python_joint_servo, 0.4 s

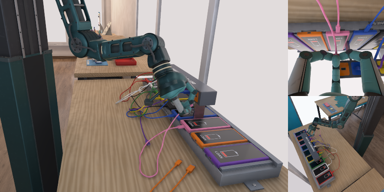R joints 8 13 90 -14 -69 -85, 586 -26 118, 55 38 -74, -13 92 37, 9, tips 0 -14 136, 14 8 136, 8 -4 126. Torso joints 805. Base. Camera 631 -717 412, -27 89 -36, 95 30 4
arm.servo_j([0.133, 0.220, 1.567, -0.246, -1.203, -1.484])
arm.gripper.move(0.009)
arm.move_thumb(0.000, -0.014, 0.136)
arm.move_index(0.014, 0.008, 0.136)
arm.move_middle(0.008, -0.004, 0.126)
torso.move(0.805)
base.move(0.000, 0.000, 0.000)

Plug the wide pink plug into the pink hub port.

arm.servo_j([0.133, 0.176, 1.581, -0.255, -1.114, -1.448])
arm.gripper.move(0.000)
arm.move_thumb(0.001, 0.010, 0.113)
arm.move_index(-0.015, -0.012, 0.102)
arm.move_middle(0.008, -0.005, 0.133)
base.move(0.000, 0.000, 0.001)
